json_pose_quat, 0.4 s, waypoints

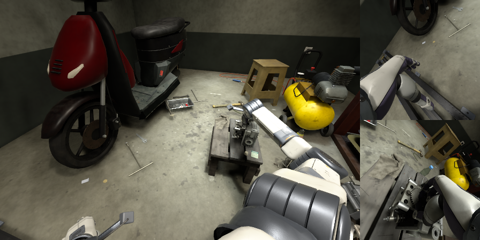R 353 -812 339, -2 -9 -100, 40 -92 8, 6, tips 18 30 106, 19 58 107, 6 45 64, -10 41 57, -22 41 51. L 382 11 347, 0 0 -100, -100 0 0, 96, tips 15 12 123, 21 -106 124, 4 -106 125, -13 -107 122, -28 -104 102. Base. Camera 113 -61 888, 58 -56 -59, -69 -72 0
{"right": {"position": [0.353, -0.812, 0.339], "rotation": [0.043, 0.978, 0.201, -0.018], "gripper": 0.006, "thumb": [0.018, 0.030, 0.106], "index": [0.019, 0.058, 0.107], "middle": [0.006, 0.045, 0.064], "ring": [-0.010, 0.041, 0.057], "little": [-0.022, 0.041, 0.051]}, "left": {"position": [0.382, 0.011, 0.347], "rotation": [0.000, 0.707, -0.707, 0.000], "gripper": 0.096, "thumb": [0.015, 0.012, 0.123], "index": [0.021, -0.106, 0.124], "middle": [0.004, -0.106, 0.125], "ring": [-0.013, -0.107, 0.122], "little": [-0.028, -0.104, 0.102]}, "base": [0.000, 0.000, 0.000]}

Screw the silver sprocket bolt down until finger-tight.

{"right": {"position": [0.353, -0.811, 0.339], "rotation": [0.042, 0.977, 0.207, -0.016], "gripper": 0.004, "thumb": [0.018, 0.034, 0.106], "index": [0.018, 0.059, 0.108], "middle": [0.006, 0.043, 0.073], "ring": [-0.010, 0.040, 0.064], "little": [-0.022, 0.040, 0.058]}}
